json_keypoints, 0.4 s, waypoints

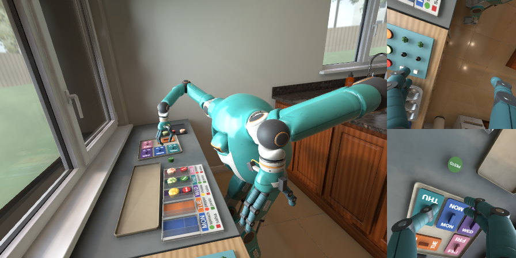R 367 -365 114, 8 -4 -100, 95 30 6, 47, tips 0 -33 146, 12 32 147, -12 31 147. L 252 483 192, -1 2 -100, -100 -5 1, 126, tips 0 83 141, 12 -82 142, -12 -82 142. Base. Camera 558 800 604, -30 -89 -34, -93 35 -9
{"right": {"points": [357.2, -360.1, 233.1, 335.0, -375.6, 111.5, 398.6, -355.2, 115.8], "thumb": [0.0, -32.7, 145.7], "index": [11.5, 31.6, 147.0], "middle": [-11.5, 31.2, 146.8]}, "left": {"points": [252.8, 480.7, 311.6, 179.1, 479.4, 192.0, 325.0, 486.3, 191.2], "thumb": [0.0, 82.9, 140.8], "index": [11.5, -82.4, 141.6], "middle": [-11.5, -82.3, 141.8]}, "base": [0.0, 0.0, 0.000]}

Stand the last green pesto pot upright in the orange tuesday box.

{"right": {"points": [365.7, -294.2, 241.2, 339.1, -309.2, 120.4, 397.7, -276.9, 122.1], "thumb": [0.0, -32.8, 146.0], "index": [11.5, 32.0, 146.9], "middle": [-11.5, 31.2, 146.7]}, "left": {"points": [252.7, 480.5, 311.8, 179.0, 479.2, 192.3, 324.9, 486.2, 191.4], "thumb": [0.0, 83.4, 141.3], "index": [11.5, -83.0, 141.4], "middle": [-11.5, -83.0, 141.5]}}
